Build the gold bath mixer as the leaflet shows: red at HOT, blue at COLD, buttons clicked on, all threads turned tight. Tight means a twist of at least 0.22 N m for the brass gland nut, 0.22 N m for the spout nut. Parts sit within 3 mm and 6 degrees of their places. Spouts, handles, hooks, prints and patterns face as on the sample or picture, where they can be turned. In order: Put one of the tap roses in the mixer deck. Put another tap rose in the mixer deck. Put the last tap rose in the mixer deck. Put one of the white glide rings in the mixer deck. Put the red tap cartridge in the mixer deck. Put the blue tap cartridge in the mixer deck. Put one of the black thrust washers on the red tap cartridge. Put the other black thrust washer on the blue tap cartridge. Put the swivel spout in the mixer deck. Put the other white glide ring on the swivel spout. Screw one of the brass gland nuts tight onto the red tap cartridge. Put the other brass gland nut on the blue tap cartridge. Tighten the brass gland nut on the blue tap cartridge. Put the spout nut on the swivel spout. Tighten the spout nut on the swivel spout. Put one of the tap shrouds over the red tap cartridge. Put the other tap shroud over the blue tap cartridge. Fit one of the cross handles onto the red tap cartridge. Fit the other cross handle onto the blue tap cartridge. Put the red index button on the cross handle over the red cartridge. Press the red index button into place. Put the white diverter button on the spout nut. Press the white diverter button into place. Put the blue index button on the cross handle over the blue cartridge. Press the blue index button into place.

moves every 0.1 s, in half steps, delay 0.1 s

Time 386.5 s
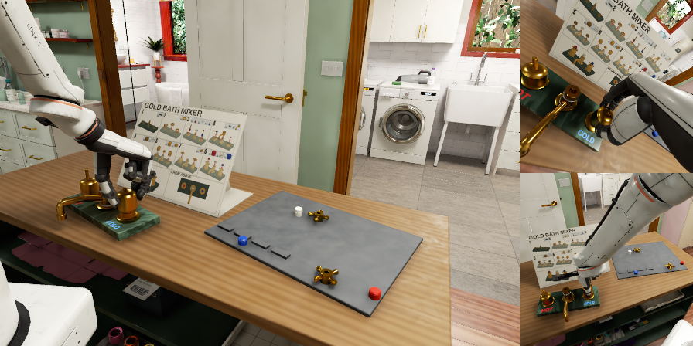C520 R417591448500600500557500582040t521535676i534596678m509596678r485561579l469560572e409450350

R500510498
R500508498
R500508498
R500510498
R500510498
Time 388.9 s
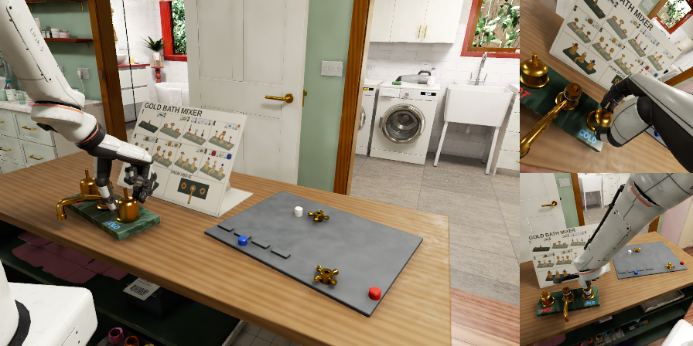C520 R417591448500600500557500582056t521527677i534604678m509605678r485561582l469558575e409450349

R500442498i499502500r500497509l501498508
R500444498
R500456498r500500503l501499505
R502474500r500500503
hold
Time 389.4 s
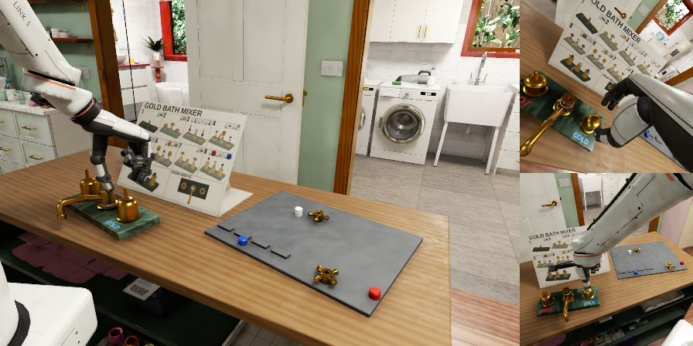C520 R417579448500600500557500582058t521526677i533606678m509606678r486558591l470556584e410447340

hold
R500500498r500499501
hold
Rt500496501i499506502m500494497
Rt500483502i496520503m498475482
Rt500469501i493531501m499459454
Rt500466498i492532496m500467442
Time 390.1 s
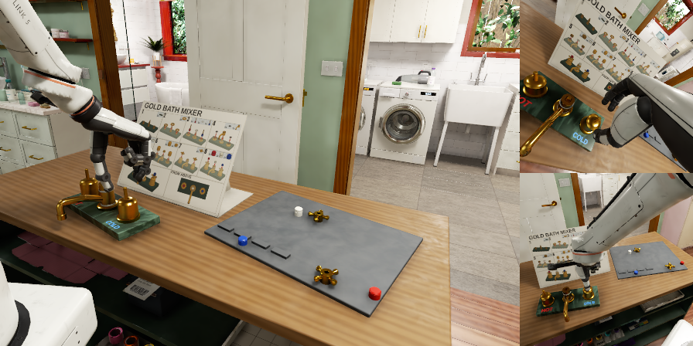C520 R417579448500600500557500582068t521514679i531622681m507586664r486557594l470555584e410447340

Rt500477496i492520495m502486453
Rm501497481
Rm501499492
Rm500500496
hold
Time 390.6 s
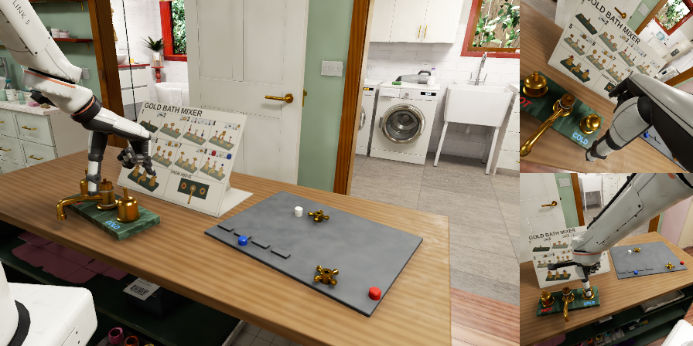C520 R417579448500600500557500582099t521485675i521648676m509561608r486557594l470555584e410447340

R504498499t500510501i500496501
R515500499500502500500t500515502i500491502
R527500500t500516501i500489501
R541502501500504500500t500513500i500487500
R551502501500506500500t500512500i500488500
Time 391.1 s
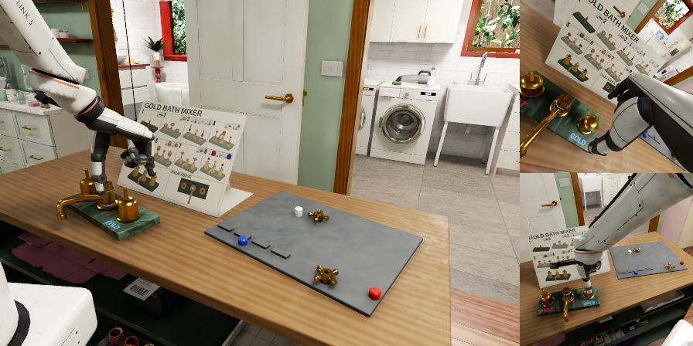C520 R421579449500600499558501581076t521502677i521636678m509562606r486557594l470555584e411447341

R561504502502508500500t500513500i500488500
R571504502502510500500t500513500i500487500
R576504501500510498500t500510500i500488500
R578504501500510498500t500509500i500488500
R577504503500512498500t500509500i500488500
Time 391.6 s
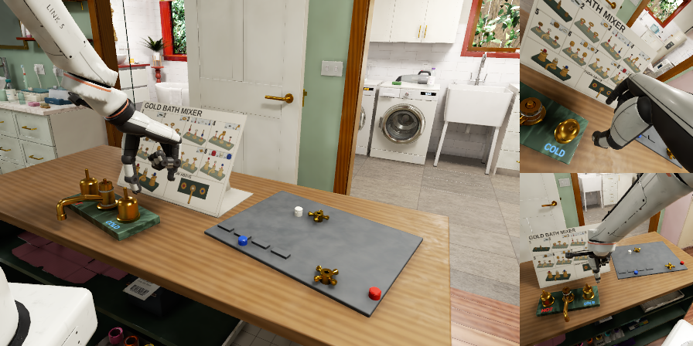C520 R439580450499600500564501577047t521520677i521616678m509562606r486557594l470555584e415448344

R577504503500514498500t500509500i500488500
R575504503500514498500t500509500i500488500
R577504503500514498500t500499500i500498500
R580504502500514498500t501506499i501493499m500500498r500501498l500500499
R578502501500514498500t500502500i499497500m500500501r500501500l500500501
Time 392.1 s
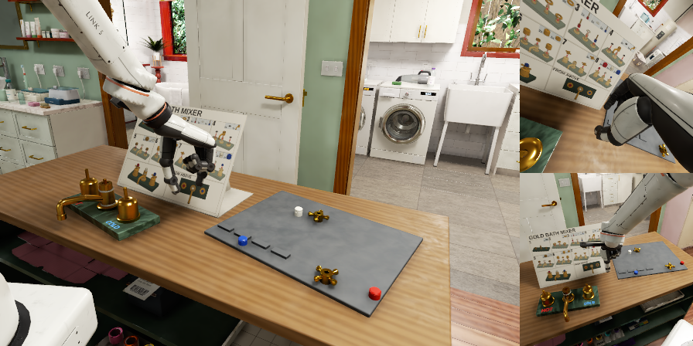C520 R460582451499600499573501568030t521530677i522601678m509562605r486557594l470555584e420450350

R577502503502514498500t500504500i499498500m500500501r500500501
R577504503500514498500t500503500i500497500m500500501r500500501l501500500
R577502503500514498500t500499500i500499500l501500500
R575502503501514496500t500502500i500497500
R577504503501514496500t500500501i500501500
